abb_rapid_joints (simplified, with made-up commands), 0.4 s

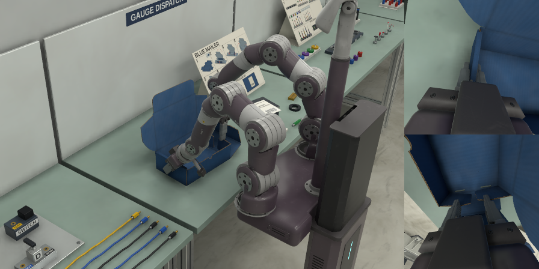R joints -10 16 27 94 0 43 -77, 441 -124 84, 0 0 -100, 100 -6 0, 55. L joints -12 -5 67 93 16 -15 -10, 477 116 33, 62 -6 -78, -8 -100 1, 14. Torso joints 635. Base. Camera -586 1309 1174, 52 -67 -53, -79 -62 2
T_ROB_R: MoveAbsJ [-9.6,16.1,27.5,93.6,0.0,42.8,-76.7], v10, fine, tool0;
T_ROB_R: g_MoveTo 55.1;
T_ROB_L: MoveAbsJ [-12.0,-4.6,67.2,93.2,16.4,-14.9,-9.5], v10, fine, tool0;
T_ROB_L: g_MoveTo 14.1;
Set_torso [634.8];
Set_base [0.0,0.0,0.0];

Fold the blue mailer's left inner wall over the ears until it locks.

T_ROB_R: MoveAbsJ [-9.6,16.7,27.6,93.4,0.2,42.8,-76.8], v20, fine, tool0;
T_ROB_R: g_MoveTo 55.6;
T_ROB_L: MoveAbsJ [-12.3,-3.2,70.3,91.7,15.2,-19.6,-7.8], v40, fine, tool0;
T_ROB_L: g_MoveTo 3.9;
Set_torso [633.0];
Set_base [0.0,-0.1,0.0];
